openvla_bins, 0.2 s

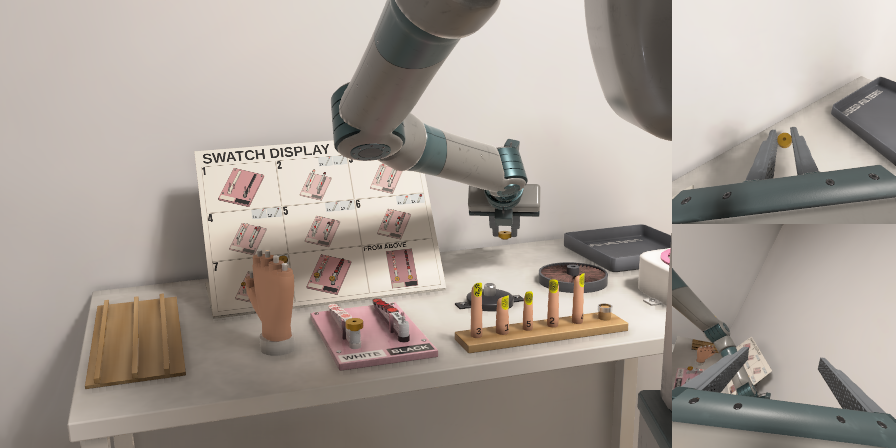R 515 -404 1174, -89 -1 45, 36 -61 70, 128. L 341 11 1604, 20 39 90, 97 2 -23, 25. Camera 498, -4 -96 -26

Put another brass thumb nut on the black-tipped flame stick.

128 128 128 128 128 128 255 120 119 113 128 128 128 0
